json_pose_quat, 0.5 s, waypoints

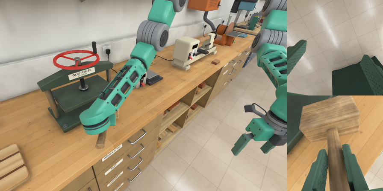R 218 -549 959, -67 1 -75, 1 100 1, 27. L 476 -26 1070, 0 0 -100, 0 100 0, 104. Base. Camera 711 -456 1499, -78 13 -61, 10 99 7
{"right": {"position": [0.218, -0.549, 0.959], "rotation": [0.357, -0.003, -0.934, -0.004], "gripper": 0.027}, "left": {"position": [0.476, -0.026, 1.070], "rotation": [0.000, 0.000, -1.000, 0.000], "gripper": 0.104}, "base": [0.000, 0.000, 0.000]}

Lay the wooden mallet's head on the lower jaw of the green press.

{"right": {"position": [0.200, -0.533, 0.943], "rotation": [0.439, 0.244, -0.856, 0.122], "gripper": 0.000}}
